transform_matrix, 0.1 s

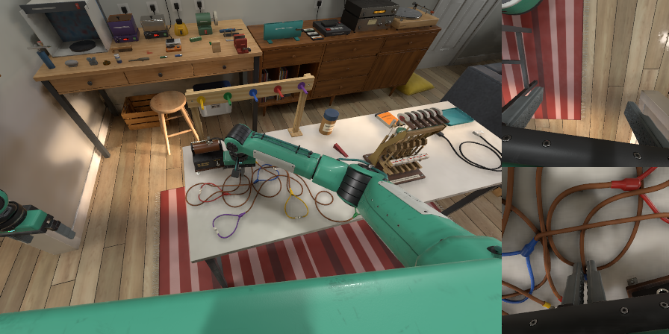R 627 -14 16, 9 1 -100, 2 100 1, 6. L 406 562 76, 0 0 -100, 0 100 0, 110. Base. Head -6 52. Camera 129 -5 691, 61 -6 -79, -10 -99 0
right matrix: -0.996 0.017 0.091 0.627 0.017 1.000 0.005 -0.014 -0.091 0.007 -0.996 0.016; gripper: 0.006
left matrix: -1.000 0.000 -0.002 0.406 0.000 1.000 -0.002 0.562 0.002 -0.002 -1.000 0.076; gripper: 0.110
base: 0.000 0.000 0.000
head: -0.100 0.906

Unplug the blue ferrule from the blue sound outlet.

right matrix: -0.996 0.016 0.082 0.626 0.016 1.000 0.004 -0.014 -0.082 0.006 -0.997 0.012; gripper: 0.000
left matrix: -1.000 0.000 -0.001 0.406 0.000 1.000 -0.001 0.562 0.001 -0.001 -1.000 0.076
head: -0.098 0.908
